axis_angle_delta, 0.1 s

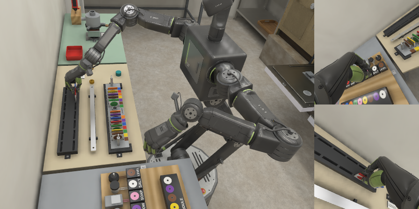R 640 -182 72, 0 1 -100, 100 -9 0, 1, tips 15 37 125, 24 53 126, 7 53 126, -10 40 66, -21 39 59. L 382 364 206, 1 0 -100, -100 0 -1, 0, tips 15 -42 124, 24 -50 125, 6 -50 125, -10 -42 60, -22 -40 55. Base. Camera 594 897 947, -27 -69 -67, -96 28 9

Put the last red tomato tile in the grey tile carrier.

right position: 0.0 0.0 0.2; rotation: -0.17 0.40 -0.90 0.3; gripper: 0.0; thumb: 0.1 1.3 -0.5; index: -0.1 -0.3 -0.2; middle: -0.1 -0.4 -0.3; ring: 0.0 0.0 -0.3; little: 0.0 0.0 -0.3
left position: 0.0 0.0 0.0; thumb: 0.0 -0.2 -0.1; index: -0.1 0.1 0.0; middle: 0.0 0.1 -0.1; ring: 0.0 0.0 0.0; little: 0.0 0.0 0.0
base: 0.0 0.0 0.0
